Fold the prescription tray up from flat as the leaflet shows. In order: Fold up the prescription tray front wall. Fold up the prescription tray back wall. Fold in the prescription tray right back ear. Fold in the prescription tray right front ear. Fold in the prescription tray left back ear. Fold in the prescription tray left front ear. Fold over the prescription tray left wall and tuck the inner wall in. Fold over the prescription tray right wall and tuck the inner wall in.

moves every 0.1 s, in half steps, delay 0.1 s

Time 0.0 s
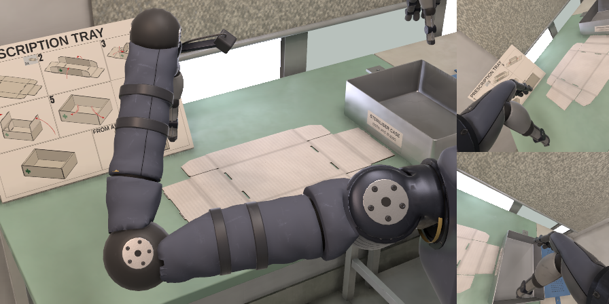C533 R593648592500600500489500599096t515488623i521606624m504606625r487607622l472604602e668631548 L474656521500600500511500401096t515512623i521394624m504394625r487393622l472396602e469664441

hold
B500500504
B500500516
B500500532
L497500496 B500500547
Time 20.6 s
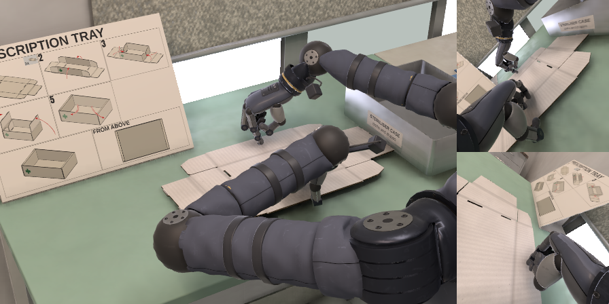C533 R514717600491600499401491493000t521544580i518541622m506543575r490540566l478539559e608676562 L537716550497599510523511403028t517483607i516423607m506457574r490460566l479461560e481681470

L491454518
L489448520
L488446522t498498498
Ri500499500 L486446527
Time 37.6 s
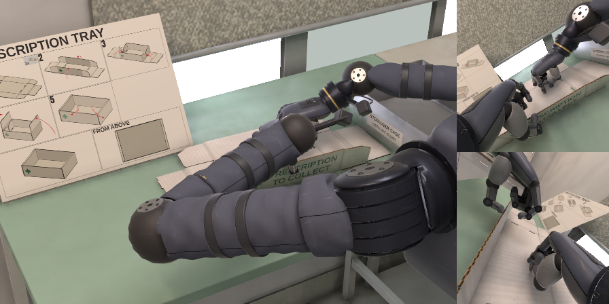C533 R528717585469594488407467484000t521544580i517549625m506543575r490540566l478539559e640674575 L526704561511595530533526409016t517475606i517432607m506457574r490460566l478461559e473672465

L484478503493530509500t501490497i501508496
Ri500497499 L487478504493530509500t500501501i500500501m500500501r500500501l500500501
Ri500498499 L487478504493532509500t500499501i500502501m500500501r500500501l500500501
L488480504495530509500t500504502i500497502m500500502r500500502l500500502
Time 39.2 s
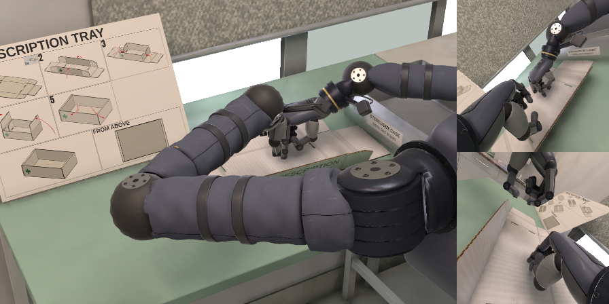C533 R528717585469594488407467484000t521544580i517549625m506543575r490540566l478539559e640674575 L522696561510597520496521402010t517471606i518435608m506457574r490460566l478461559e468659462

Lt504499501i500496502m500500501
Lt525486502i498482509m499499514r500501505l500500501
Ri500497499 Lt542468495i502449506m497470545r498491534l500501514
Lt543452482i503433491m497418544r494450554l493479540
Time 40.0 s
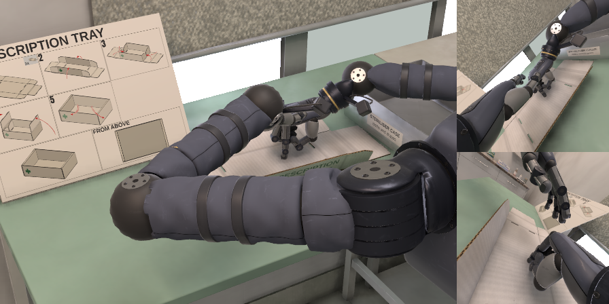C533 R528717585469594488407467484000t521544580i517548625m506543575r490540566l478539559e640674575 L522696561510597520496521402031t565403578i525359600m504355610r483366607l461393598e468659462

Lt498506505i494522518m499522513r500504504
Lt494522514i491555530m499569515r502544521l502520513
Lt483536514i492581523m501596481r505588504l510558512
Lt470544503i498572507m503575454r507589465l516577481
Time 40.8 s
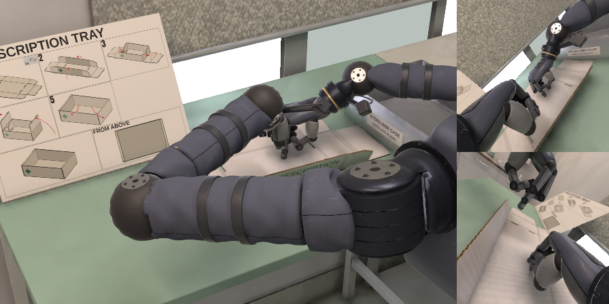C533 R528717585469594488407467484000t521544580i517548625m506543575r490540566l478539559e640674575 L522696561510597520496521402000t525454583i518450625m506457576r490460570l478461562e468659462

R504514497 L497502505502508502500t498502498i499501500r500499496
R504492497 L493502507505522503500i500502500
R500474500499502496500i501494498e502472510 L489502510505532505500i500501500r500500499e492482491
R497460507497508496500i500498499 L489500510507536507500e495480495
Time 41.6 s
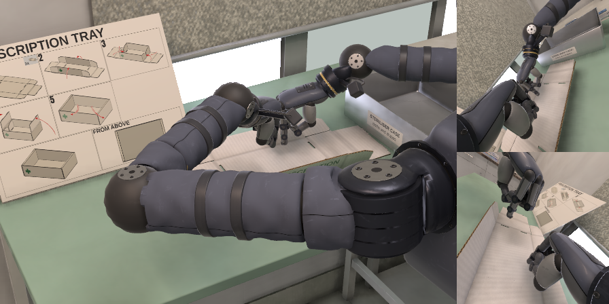C533 R527710589476596487403475498000t521544580i518546624m506543575r490540566l478539559e639665578 L519696564511597523459526412000t521456580i518454624m506456574r490460566l478461560e467655460

R489492534491532483500 L489502508507536507500i499498501
R489492532491532483500 L491500508507536507500
R488492535491532485500 L491500508507536507500
R487494533491532485500 L489502510507536507500
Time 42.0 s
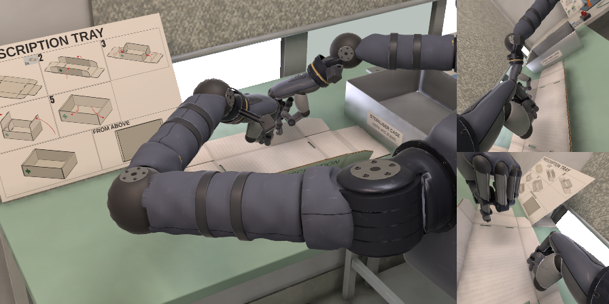C533 R525708597484597484403488522000t521544580i517547624m506543575r490540566l478539559e634659579 L516696566513596526436528428000t521456580i517453624m506456574r490460566l478461560e468657462

R485496533492534487500 L489502510507536507500
R481500532494536491500 L491500510508536509500
R479504530497536492500 L499518508507528507500e512512524
R477506530497536494500 L514550512e513522520
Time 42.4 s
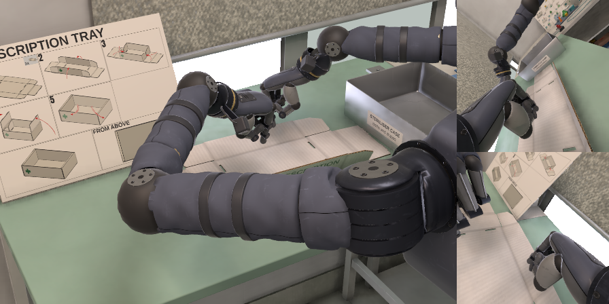C533 R522708604488598482412498547000t521544580i517547624m506543575r490540566l478539559e626654579 L515697568515595527419527449000t521456580i517452624m506456574r490460566l478461560e470661467

R477508530497536494500 L524572512500504500500e517534517
R474508529497536496500 L526576512e519538515
R474508529497536496500 L518564509e514528510
R476510528497536494500 L509548503e509522505
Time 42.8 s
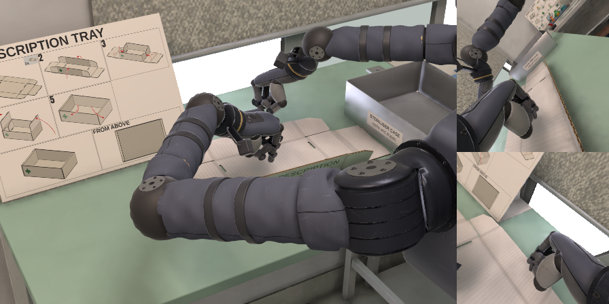C533 R516709610487598483427502569000t521544580i517547624m506543575r490540566l478539559e618652577 L519711570516595527417527452000t521456580i517452624m506456574r490460566l478461560e474667471

R481506521497528496500 L502532500
R489500510500514498500 L500522500
L500518500
R502500502 L500524500
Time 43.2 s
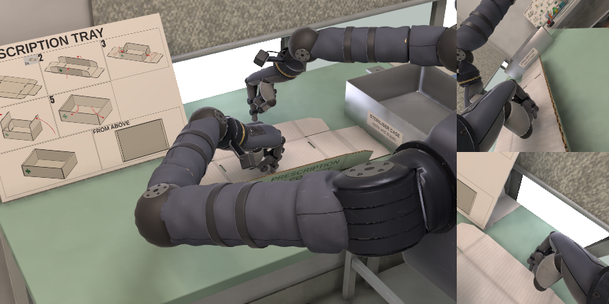C533 R513710614487598483440505580000t521544580i517547624m506543575r490540566l478539559e610652575 L520717571516595528417528452000t521456580i517453624m506456574r490460566l478461560e475671472

L500528500
hold
Li500498501
hold
Li499497501
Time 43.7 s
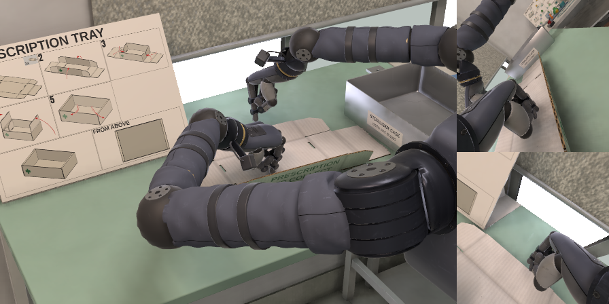C533 R513710613487598484440505579000t521544580i517547624m506543575r490540566l478539559e610652575 L520717571516594529417529452000t521456580i517454624m506456574r490460566l478461560e476671472

hold
Li499496501
R497506507
hold
R497504505 Li499495502
hold
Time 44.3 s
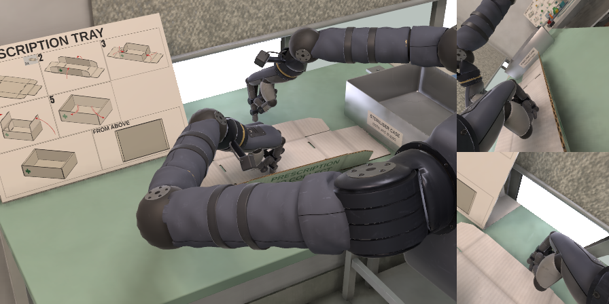C533 R513711614487598484439505579000t521544580i517547624m506543575r490540566l478539559e609652574 L520717571516594529417529452000t521456580i517454624m506456574r490460566l478461560e476671472

hold
R499506504
R499518508500502500500 Li499496501
R502530510500504500500
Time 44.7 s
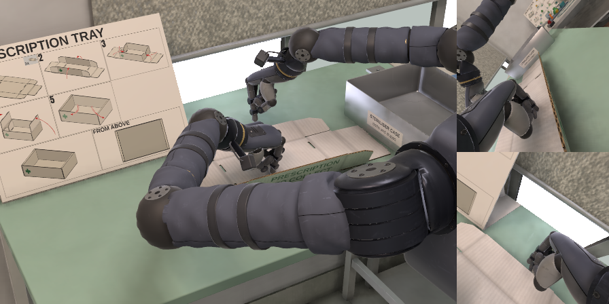C533 R513711614487598484439505579000t521544580i517547624m506543575r490540566l478539559e609652574 L520717571516594529417529452000t521456580i517453624m506456574r490460566l478461560e475671472

R501534508500506500500e497510496 Li500497501
R501532506e497508496 Li499496501
R502522502500502500500e504506499
R503512495e511500502
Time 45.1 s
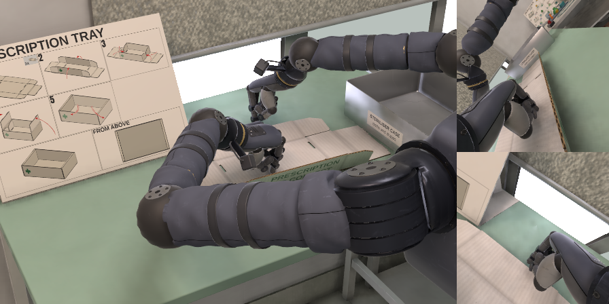C533 R514716615486598485442504581000t521544580i517547624m506543575r490540566l478539559e608655574 L520717571516594529417529452000t521456580i517453624m506456574r490460566l478461560e476671472

R505504491 Li499495502
R505500491
R503494493 Li499496501
R501486496 Li500497501
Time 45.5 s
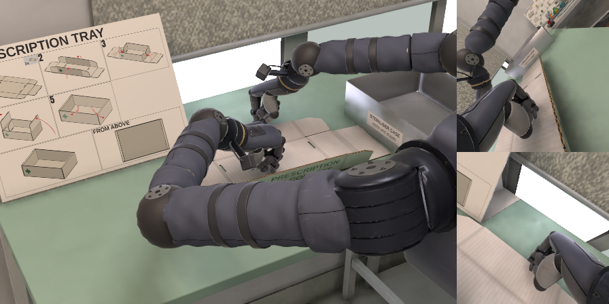C533 R515717613486598485442504582000t521544580i517547624m506543575r490540566l478539559e611654575 L520717571516594529417529452000t521456580i517453624m506456574r490460566l478461560e476671472

R503478493
R504474489498496500500 Li499496501
R508474485500490502500 Li499497501
R509476478502482502500 Li499496501
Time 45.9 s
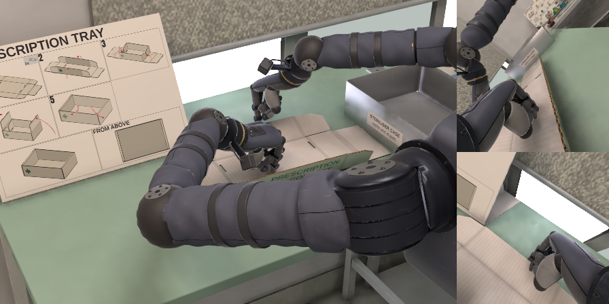C533 R516713611486598484442504581000t521544580i517550625m506543575r490540566l478539559e613652576 L520717571516594529417529452000t521456580i517453624m506456574r490460566l478461560e476671472

R510478474503476504500i501496499
R511482470503472504500i501494498
R514488465505470503500e538494510 Li499497501
R514494463503468506500i501493498e538498508
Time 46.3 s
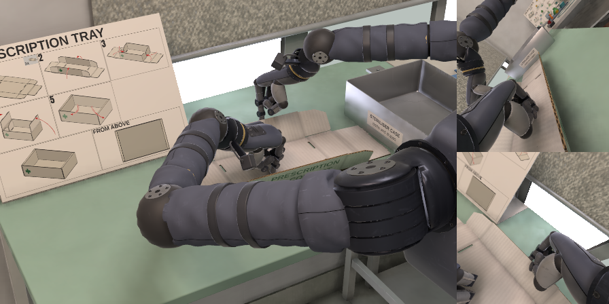C533 R518707606486598485430500571000t521544580i516555626m506543575r490540566l478539559e620650578 L520717571516594529417529452000t521456580i517453624m506456574r490460566l478461560e476671472

R514502463503468506500i501492498e536504506 Li500499501
R514506463503468506500i501492497e531510505
R514514463503468506500i502491497e531512505 Li500501500
R514518465501468506500i502490497
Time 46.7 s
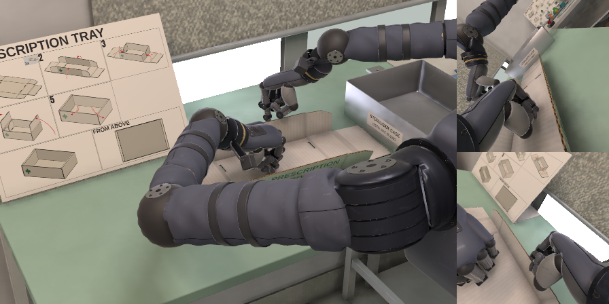C533 R521705598485598486415495553000t521544580i517551626m506543575r490540566l478539559e628650580 L520717571516594529417529452000t521456580i518454624m506456574r490460566l478461560e476671472

R517522469500476502500i501493497 Li500499500
R516524473500486502500i501495498
R510518484500492500500i501493497
R502510498498498498500i501493498 Li500501499
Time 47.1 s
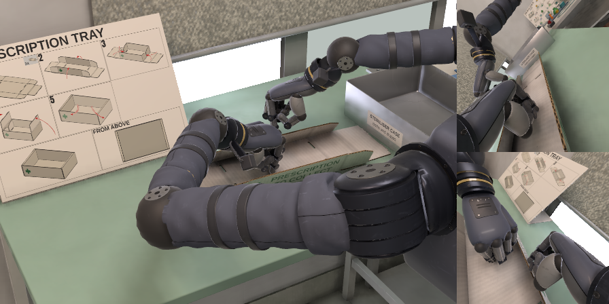C533 R524708592484598485408491539000t521544580i517548625m506543575r490540566l478539559e633653580 L520717571516594529417529452000t521456580i518454624m506456574r490460566l478461560e475671472

R491498520497510496500 Li500501500
R484488539497522494500i501493497
R481488544497528492500i501495498
R482496539497530494500i501495498 Li500500499
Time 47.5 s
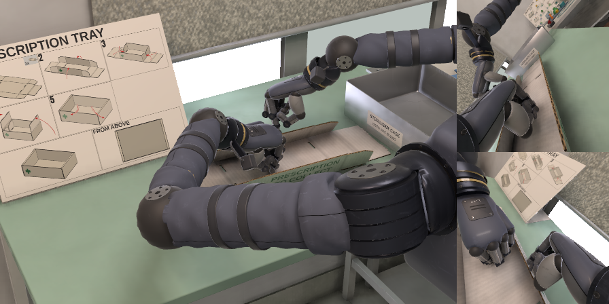C533 R523707594485598484410493544000t521544580i518544623m506543575r490540566l478539559e631652580 L520717571516594529417529452000t521456580i518454624m506456574r490460566l478461560e475672472

R487500533497526494500
R490500524497518496500
R491492520498512498500i500498499 Li500501500
R493482517500506498500i500499499
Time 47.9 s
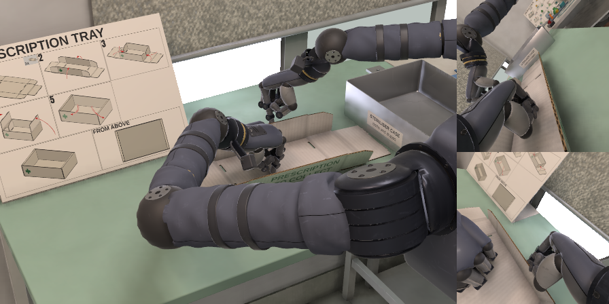C533 R520706601486598485420497560000t521543581i518542623m506543575r490540566l478539559e626650579 L520717571516594529417529452000t521456580i518454623m506456574r490460566l478461560e476672472

R497468521502500500500 Li501504499
R508464525504494501500i499500500e511478502 Li501505498
R534478531511484504500i500502501 Li501506497
R552498534515476508500 Li501507497
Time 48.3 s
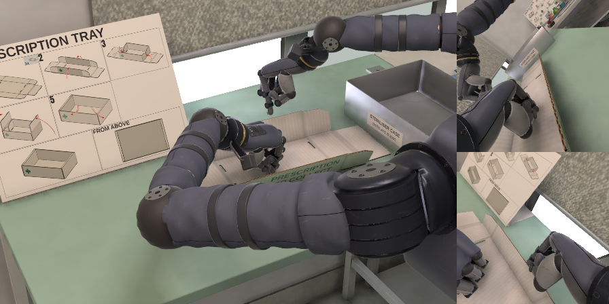C533 R521699604486598486420497560000t521543581i518543623m506543575r490540566l478539559e626647580 L520717571516594529417529452000t521456580i518454624m506456574r490460566l478461560e476671472

R561510536518472509500i500502501
R561508536518472509500i499502501
R561508535517472507500i499502501 Li501507497
R559508535517472507500i499502501
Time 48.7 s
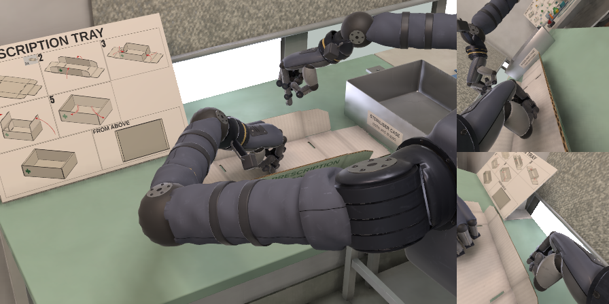C533 R533699612481598496411485542000t521544580i518546624m506543575r490540566l478539559e640649581 L521717571516594529417529452000t521456580i518456623m506456574r490460566l478461560e476671472

R559508537517472507500
R557508535515474508500 Li501506497
R536506522511482504500
hold
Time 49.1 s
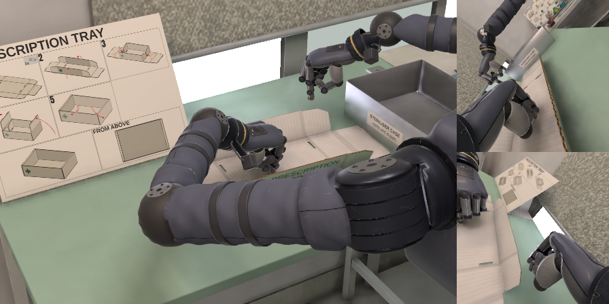C533 R546700619475597504405475521000t521544580i517548624m506543575r490540566l478539559e652655579 L521717571516594529417529452000t521456580i518456623m506456574r490460566l478461560e476671472

R496504503500498500500
hold
Li501507497
R496502503
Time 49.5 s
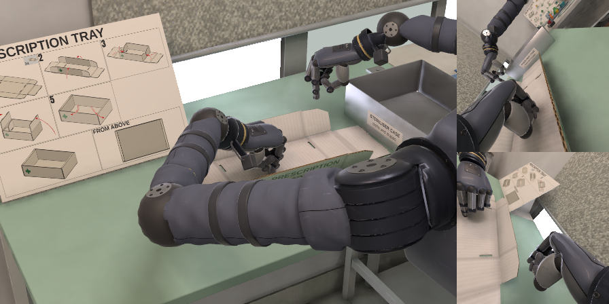C533 R548700620474597505405474517000t521544580i517548625m506543575r490540566l478539559e653656579 L521717571516594529417529452000t521456580i518455623m506456574r490460566l478461560e476671472

hold
R494502501
R494502499
Li501506497
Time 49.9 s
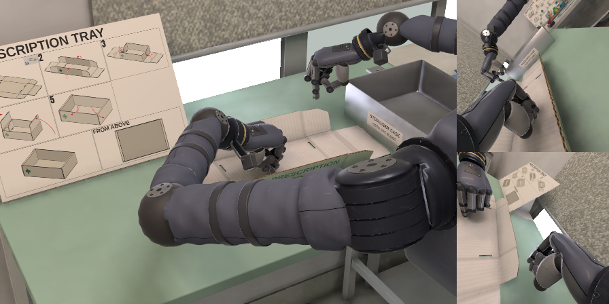C533 R548700620474597505405474517000t521544580i517548625m506543575r490540566l478539559e653656579 L521717571516594529417529452000t521456580i518456623m506456574r490460566l478461560e476671472

hold
hold
R496516503
R497532505 Li501507497
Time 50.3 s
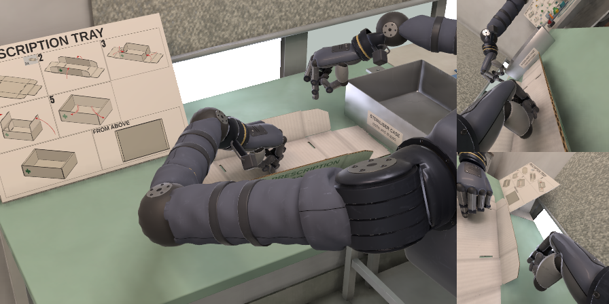C533 R547700620474596505405474517000t521544580i517548625m506543575r490540566l478539559e653656579 L521717571516594529417529452000t521456580i518456623m506456574r490460566l478461560e476671472

R496542503
R498540498
R509526478 Li501506497
R519510456 Li501505497
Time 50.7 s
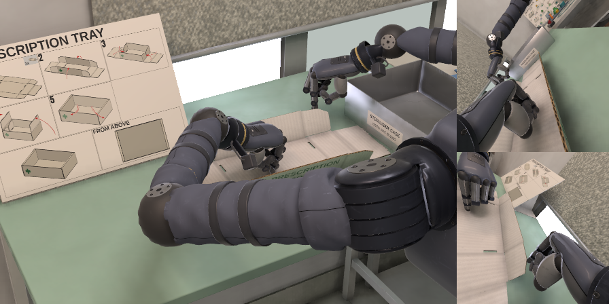C533 R547708619474597505405474517000t521544580i517548625m506543575r490540566l478539559e652659578 L521717571516594529417529452000t521456580i518456623m506456574r490460566l478461560e476671472

R517500444i500499500
R506500440e530482497 Li501507497
R485498444 Li501507497
R465494451
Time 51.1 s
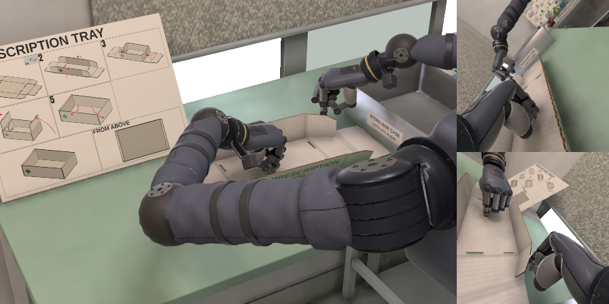C533 R551707607474596505405474518000t521544580i517547624m506543575r490540566l478539559e660657577 L521717571516594529417529452000t521456580i518456623m506456574r490460566l478461560e476671472

R448492466 Li501507497
R440492484i500502501
R438498502
R438504516i499503501 Li501505497
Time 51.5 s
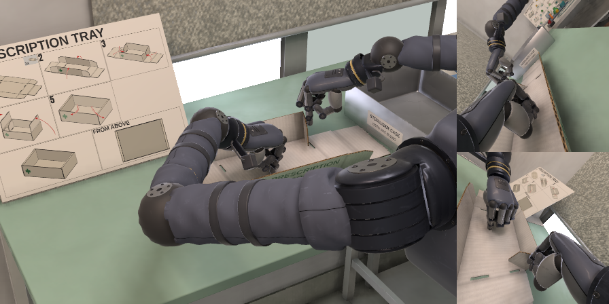C533 R540705601474596505405474517000t521544580i518546624m506543575r490540566l478539559e654656579 L521717571516594529417529452000t521456580i518456623m506456574r490460566l478461560e476671472

R442514528 Li501504498
R449520533i499503501 Li501505497
R469516523 Li501505498
R491504508
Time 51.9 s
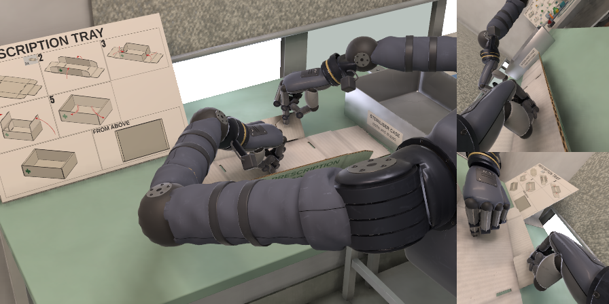C533 R529708606475597505405474517000t521544580i517547624m506543575r490540566l478539559e641659579 L521717571516594529417529452000t521456580i518455623m506456574r490460566l478461560e476671472

R511480494e521484503
R526458484i500502501e536466506 Li501506497
R542450473e555466503
R554458461i499500500
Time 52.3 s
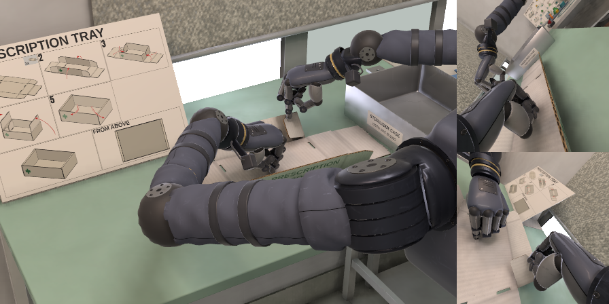C533 R533702603474596505405474517000t521544580i517549625m506543575r490540566l478539559e644656580 L521717571516594529417529452000t521456580i518456623m506456574r490460566l478461560e476671472

R564480449i500499500
R569500438 Li501507497
R570510434
R568510434 Li502508496
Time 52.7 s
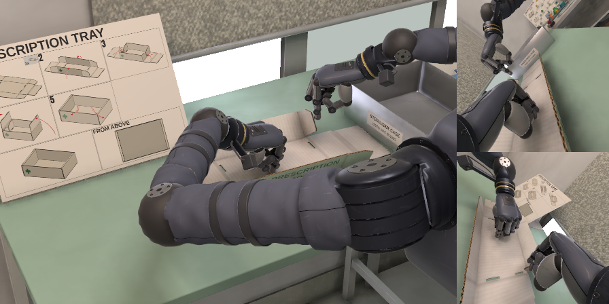C533 R547698591474596506405473517000t521544580i517548624m506543575r490540566l478539559e660652578 L521717571516594529417529452000t521456580i518456623m506456574r490460566l478461560e476671472

R568512434
R568512434e570496470
R568512436e567494466 Li498507496
R559518441e561496467
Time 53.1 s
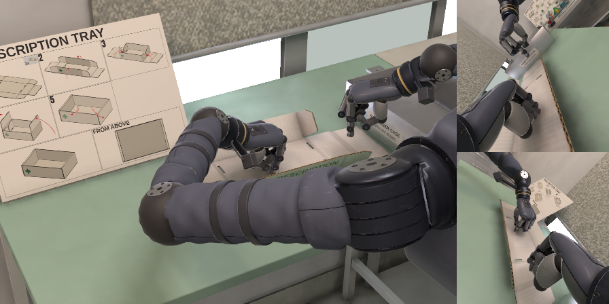C533 R563699577474596506405473517000t521544580i517548624m506543575r490540566l478539559e676653572 L521717572516595528417529452000t521456580i521462620m506456574r490460566l478461560e476670472

R535538464 Li500503499
R509554492 Li500501500
R488542524
R476518549
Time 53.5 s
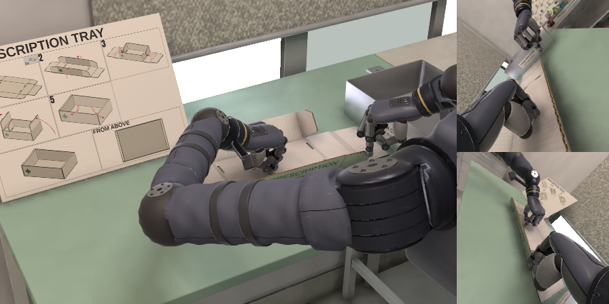C533 R570706570474596506405474517000t521544580i517548624m506543575r490540566l478539559e684654568 L521717571516595528417528452000t521456580i519464619m506456574r490460566l478461560e476670472

R471504558
R469500556
R459500547 Li499500500
R451496537
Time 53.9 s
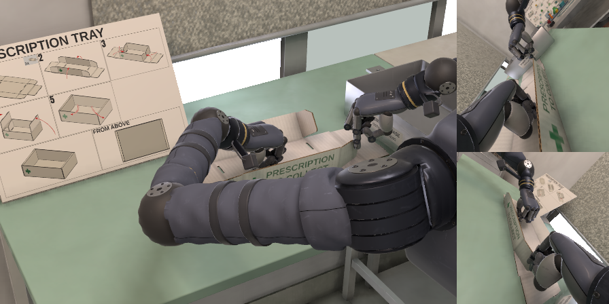C533 R564708581474597505405474517000t521544580i518546624m506543575r490540566l478539559e679654571 L521717571516595528417528452000t521456580i519464619m506456574r490460566l478461560e476670472

R449490512 Li499499501
R450484490 Li499498501
R455488471i499502501e466502514
R461494458
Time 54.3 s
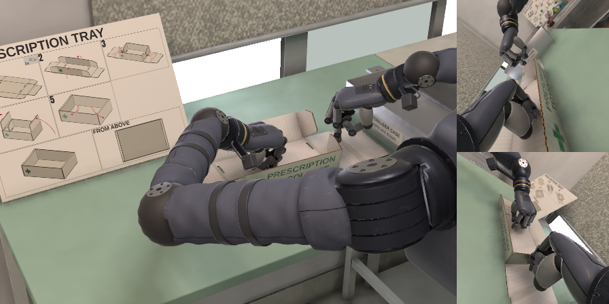C533 R554705582474597505405474517000t521544580i518546624m506543575r490540566l478539559e669655575 L521717571516595528417528452000t521457580i519463620m506456574r490460566l478461560e476670472

R468504453i499503501 Li498497501
R471514450 Li498496502
R480524451 Li497495502
R487530458 Li497494503
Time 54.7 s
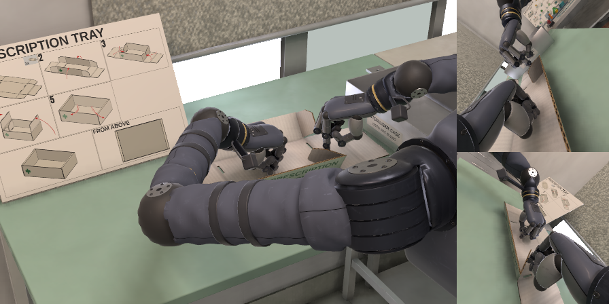C533 R548706571474597505405474517000t521544580i517548625m506543575r490540566l478539559e663658576 L521717571516595528417528452000t521456580i519463619m506456574r490460566l478461560e476670472

R492522475
R495506495 Li497494503
R498482514
R501458528i500499500 Li497493503
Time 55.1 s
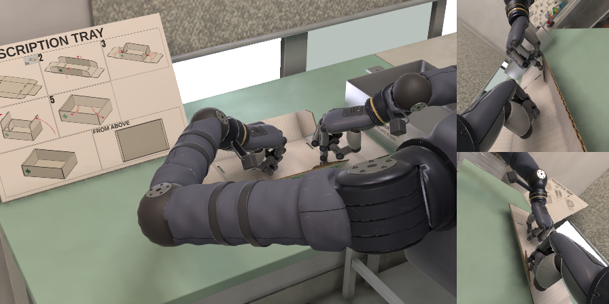C533 R547708566474597505405474517000t521544580i517550625m506543575r490540566l478539559e661663576 L521717570516595528417528452000t521456580i519462620m506456574r490460566l478461560e476670472

R503444540500498500500
R503446544500494500500 Li496492503
R494466539504484499500i500499500 Li496492503
R485488529508474501500
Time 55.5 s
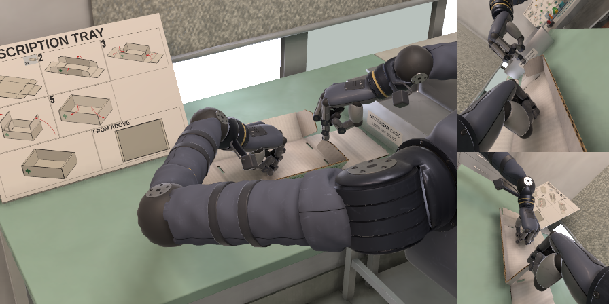C533 R548697573474596505405473514000t521544580i517549625m506543575r490540566l478539559e663655577 L520717570516595528417528452000t521456580i519462620m506456574r490460566l478461560e476670472

R478498524508468501500 Li496492503
R475500522508468501500e477482508
R476500524511468502500e473490507
R478502524511468502500e477500506
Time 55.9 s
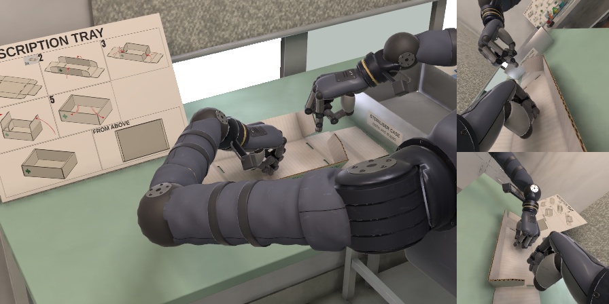C533 R544695578472596506404473490000t521544580i517547624m506543575r490540566l478539559e659650578 L520717570516595528417528452000t521456580i519461620m506456574r490460566l478461560e476670472

R477502522511466502500 Li496493503
R477500522509468503500 Li497494503
R484500515504480501500
Li497495503
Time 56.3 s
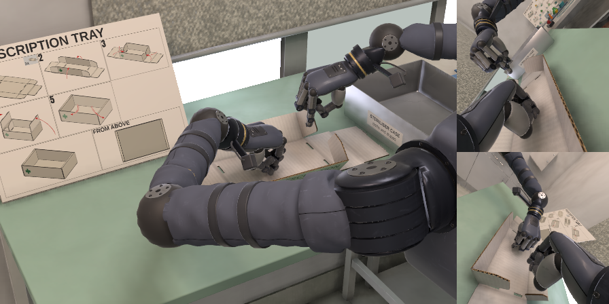C533 R539695582469595505410472466000t521544580i517547624m506543575r490540566l478539559e654652579 L520717570516595528417528452000t521456580i519461620m506456574r490460566l478461560e476671472

hold
hold
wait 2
R497504507
R499506506
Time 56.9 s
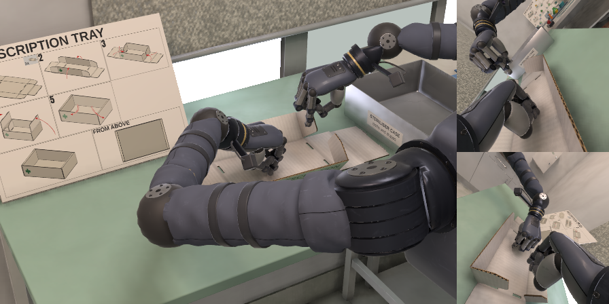C533 R539695582469595505410473465000t521544580i517547624m506543575r490540566l478539559e653653580 L521717570516595528417528452000t521456580i519462620m506456574r490460566l478461560e476671472

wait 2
Li497493503
hold
L492516501
L486494500498504502500
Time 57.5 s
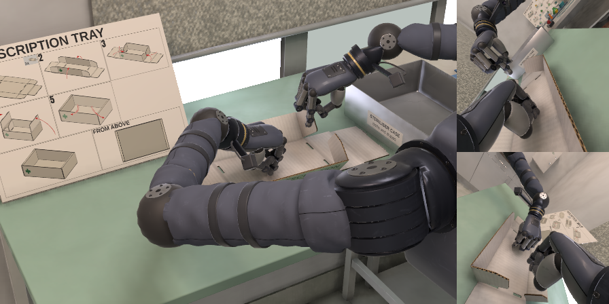C533 R539695582469595505410473465000t521544580i517547624m506543575r490540566l478539559e653653580 L521717570516595528417528452000t521456580i519462620m506456574r490460566l478461560e476671472

R485506494 L480472501498500500500i497494503
R461514474 L474450504496492501500
R453536463 L467440499494482503500i499498501e482454491
R465564473 L461440498490472504500i500498501e479444485
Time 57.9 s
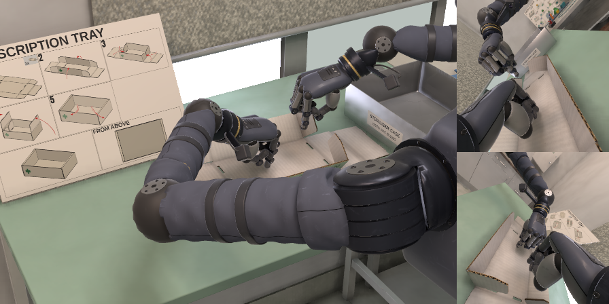C533 R535697580469595505410473466000t521544580i517547624m506543575r490540566l478539559e650654580 L517712571514595526417526450000t521456580i517454624m506456574r490460566l478461560e474668471

R482580487 L458442501488466502500e479442483
R489576496 L458444503486464502500e484448490
R494560499 L449460512490470502500e491464497
R498542498 L436486529495480497500e504492512
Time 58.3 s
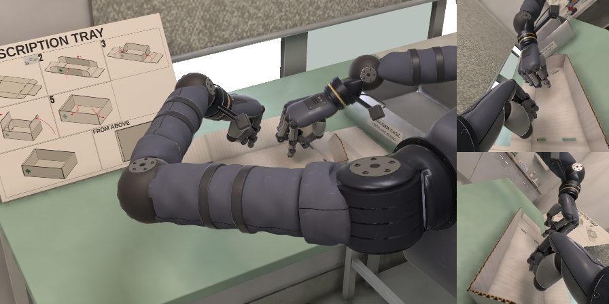C533 R530712576469595505410473465000t521544580i517547624m506543575r490540566l478539559e644660579 L507699571507598520431519430000t521456580i517452625m506456574r490460566l478461560e470656469

R500532500 L424506541499486492500e512510524
R498528500 L421510548503488491500e517516530
R502530502 L421514548503488491500e520514537
R502530502 L419514550501488492500
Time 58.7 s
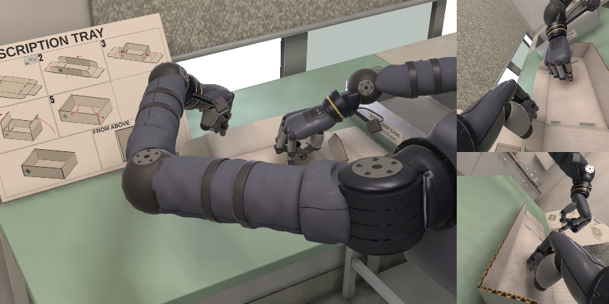C533 R529717576468595505411472466000t521544580i518545624m506543575r490540566l478539559e643664578 L492698578509598520441521422000t521456580i517452625m506456574r490460566l478461560e472656473

L419516550501488494500
L425520547501488494500
L445532536501492496500
Ri499503501 L473550519
